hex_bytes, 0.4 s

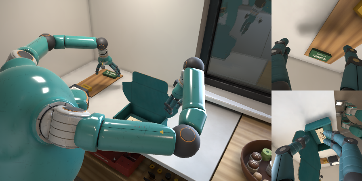R 170 618 771, -19 97 18, -78 -4 -62, 32, tips 0 -25 146, 12 24 147, -12 24 147. L -178 740 1285, 7 97 23, -99 4 15, 126, tips 0 75 146, 12 -74 147, -12 -74 146. Base. Camera 847, 0 56 83, 100 -1 0

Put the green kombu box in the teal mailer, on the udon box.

800800800800800800BDD80080080080080080080080080039592A9C88B675BC27000800800800800800800800800800800800800
